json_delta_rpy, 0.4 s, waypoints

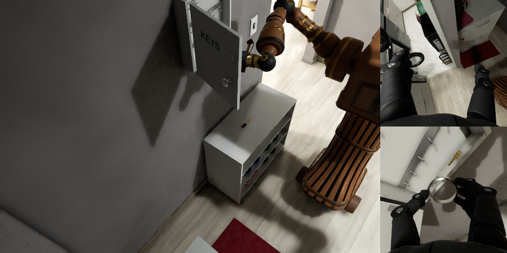R 421 -655 1332, 1 -96 -28, -70 20 -69, 59, tips 0 -40 145, 23 31 146, 0 36 147, -23 29 146. L 394 605 1482, 75 -8 -65, -38 -87 -33, 126, tips 0 76 145, 23 -74 147, 0 -74 147, -23 -74 147. Camera 1311 30 2216, -41 -47 -78, -66 74 -10

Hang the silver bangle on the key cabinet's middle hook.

{"right": {"position": {"x": -7.5, "y": -35.9, "z": 144.3}, "rotation": {"roll": -12.1, "pitch": -4.0, "yaw": -2.4}, "grip": 0.35, "thumb": {"thumb_x": 0.0, "thumb_y": 8.4, "thumb_z": -0.6}, "index": {"index_x": 0.0, "index_y": -3.6, "index_z": -0.8}, "middle": {"middle_x": 0.0, "middle_y": -9.4, "middle_z": -1.2}, "ring": {"ring_x": 0.0, "ring_y": -0.7, "ring_z": 0.0}}, "left": {"position": {"x": -0.1, "y": 0.1, "z": -0.1}}}
